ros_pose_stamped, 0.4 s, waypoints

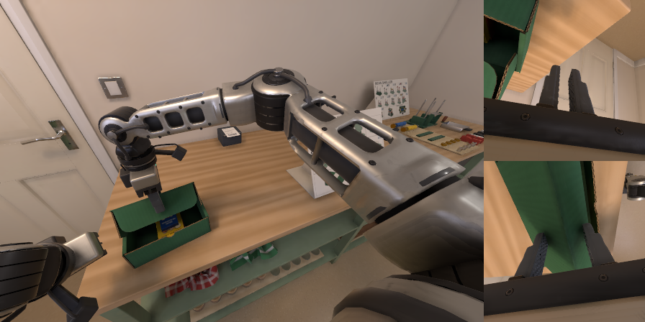R 475 15 152, -1 0 -100, -100 -2 1, 48. L 413 178 118, 57 13 -81, -25 97 -2, 14. Base. Head -29 35. Camera 116 -42 485, 71 -39 -58, -48 -88 0
right_pose: {position: {x: 0.4751, y: 0.0150, z: 0.1524}, orientation: {x: 0.714, y: -0.700, z: -0.005, w: 0.004}}
right_gripper: {position: 0.0483}
left_pose: {position: {x: 0.4129, y: 0.1784, z: 0.1177}, orientation: {x: -0.120, y: 0.944, z: 0.031, w: 0.305}}
left_gripper: {position: 0.0135}
base: {forward: 0.0000, left: 0.0000, turn_left: 0.000}
head: {pan: -0.500, tilt: 0.619}

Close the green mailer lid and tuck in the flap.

right_pose: {position: {x: 0.4746, y: 0.0139, z: 0.1478}, orientation: {x: 0.714, y: -0.701, z: 0.007, w: -0.006}}
right_gripper: {position: 0.0473}
left_pose: {position: {x: 0.4133, y: 0.1780, z: 0.1180}, orientation: {x: -0.118, y: 0.945, z: 0.033, w: 0.303}}
